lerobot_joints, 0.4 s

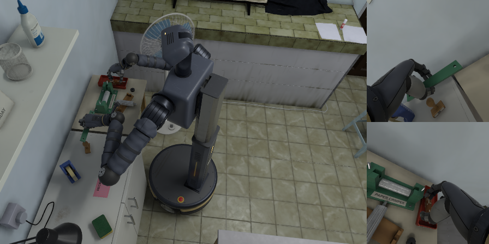R joints 33 24 -38 107 21 -79 34, 564 -93 113, 6 8 -99, 98 20 8, 43, tips 15 18 124, 24 76 125, 6 76 125, -10 40 66, -21 39 60. L joints 21 62 -52 137 -15 -87 87, 471 291 153, 46 18 -87, -80 -33 -50, 24, tips 16 -26 124, 24 -65 126, 6 -65 126, -10 -43 57, -22 -42 52. Torso joints 726. Base. Camera -339 827 1418, 23 -52 -82, -89 -46 4
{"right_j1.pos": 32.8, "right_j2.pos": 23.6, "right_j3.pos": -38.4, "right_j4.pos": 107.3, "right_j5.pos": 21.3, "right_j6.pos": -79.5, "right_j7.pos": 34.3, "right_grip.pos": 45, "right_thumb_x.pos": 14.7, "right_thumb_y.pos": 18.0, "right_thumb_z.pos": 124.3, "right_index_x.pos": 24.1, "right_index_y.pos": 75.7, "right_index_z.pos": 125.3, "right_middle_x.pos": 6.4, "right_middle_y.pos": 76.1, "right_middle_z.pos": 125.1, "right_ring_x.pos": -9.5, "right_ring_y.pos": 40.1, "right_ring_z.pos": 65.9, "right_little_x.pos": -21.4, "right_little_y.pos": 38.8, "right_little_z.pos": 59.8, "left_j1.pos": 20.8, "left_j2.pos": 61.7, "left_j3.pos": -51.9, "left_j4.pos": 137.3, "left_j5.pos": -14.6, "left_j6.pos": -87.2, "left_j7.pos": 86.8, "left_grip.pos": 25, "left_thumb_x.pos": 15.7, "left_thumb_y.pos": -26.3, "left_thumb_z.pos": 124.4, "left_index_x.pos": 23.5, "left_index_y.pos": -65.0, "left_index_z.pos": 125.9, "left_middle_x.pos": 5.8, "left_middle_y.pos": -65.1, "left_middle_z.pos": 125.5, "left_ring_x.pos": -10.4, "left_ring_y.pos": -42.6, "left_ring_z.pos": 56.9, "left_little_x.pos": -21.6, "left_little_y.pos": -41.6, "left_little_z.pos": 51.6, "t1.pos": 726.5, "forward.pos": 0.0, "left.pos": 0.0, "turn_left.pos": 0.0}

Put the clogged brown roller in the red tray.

{"right_j1.pos": 33.2, "right_j2.pos": 27.8, "right_j3.pos": -39.5, "right_j4.pos": 108.7, "right_j5.pos": 34.5, "right_j6.pos": -72.8, "right_j7.pos": 19.4, "right_grip.pos": 45, "right_thumb_x.pos": 14.5, "right_thumb_y.pos": 18.0, "right_thumb_z.pos": 124.3, "right_index_x.pos": 24.0, "right_index_y.pos": 75.8, "right_index_z.pos": 125.2, "right_middle_x.pos": 6.4, "right_middle_y.pos": 76.2, "right_middle_z.pos": 125.1, "right_ring_x.pos": -9.5, "right_ring_y.pos": 40.1, "right_ring_z.pos": 65.9, "right_little_x.pos": -21.3, "right_little_y.pos": 38.8, "right_little_z.pos": 59.9, "left_j1.pos": 20.8, "left_j2.pos": 61.7, "left_j3.pos": -51.9, "left_j4.pos": 137.4, "left_j5.pos": -14.6, "left_j6.pos": -87.3, "left_j7.pos": 86.8, "left_grip.pos": 9, "left_thumb_x.pos": 15.7, "left_thumb_y.pos": -34.3, "left_thumb_z.pos": 123.4, "left_index_x.pos": 23.4, "left_index_y.pos": -60.4, "left_index_z.pos": 124.4, "left_middle_x.pos": 5.8, "left_middle_y.pos": -63.1, "left_middle_z.pos": 124.5, "left_ring_x.pos": -9.9, "left_ring_y.pos": -42.2, "left_ring_z.pos": 57.5, "left_little_x.pos": -21.8, "left_little_y.pos": -41.0, "left_little_z.pos": 52.1, "t1.pos": 726.5, "forward.pos": 0.0, "left.pos": 0.0, "turn_left.pos": 0.0}
